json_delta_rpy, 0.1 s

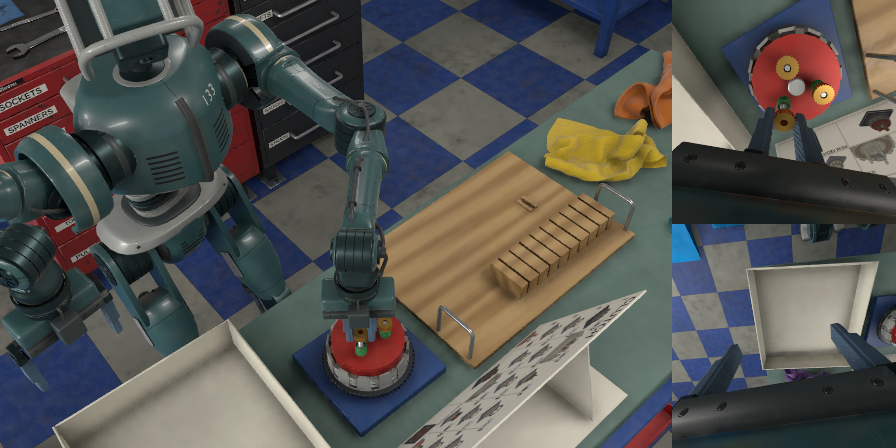R 360 -389 1187, 0 0 -100, 0 100 0, 110. L 554 -33 1016, 0 -1 -100, 74 68 0, 24. Base. Camera 1023 -509 2032, -49 46 -74, 73 68 -6

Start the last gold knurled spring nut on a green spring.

{"left": {"position": {"x": -0.1, "y": -0.3, "z": -0.3}, "rotation": {"roll": -0.1, "pitch": 0.3, "yaw": 12.0}, "grip": 0.01}}
